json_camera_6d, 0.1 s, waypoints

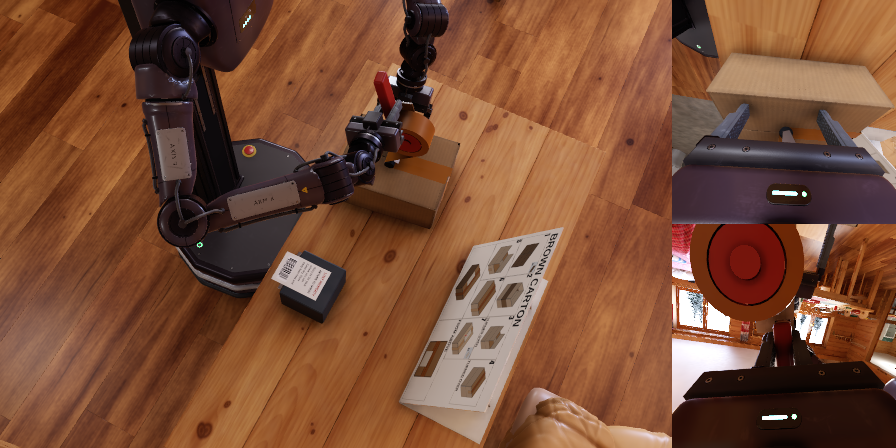R 117 -253 1567, 39 -70 60, -91 -18 38, 22. L 152 -230 1766, -15 74 65, 94 30 -14, 99. Base. Camera 1624, 0 -42 -91
{"right": {"position": [0.117, -0.253, 1.567], "rotation": [0.158, 0.691, 0.705, -0.907, -0.180, 0.380], "gripper": 0.022}, "left": {"position": [0.152, -0.230, 1.766], "rotation": [0.300, -0.597, 0.744, 0.943, 0.305, -0.136], "gripper": 0.099}, "base": [0.000, 0.000, 0.000]}

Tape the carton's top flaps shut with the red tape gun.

{"right": {"position": [0.102, -0.256, 1.573], "rotation": [0.144, 0.689, 0.710, -0.911, -0.189, 0.367], "gripper": 0.000}, "left": {"position": [0.152, -0.228, 1.769], "rotation": [0.305, -0.598, 0.741, 0.940, 0.316, -0.132], "gripper": 0.099}, "base": [0.000, 0.000, 0.000]}
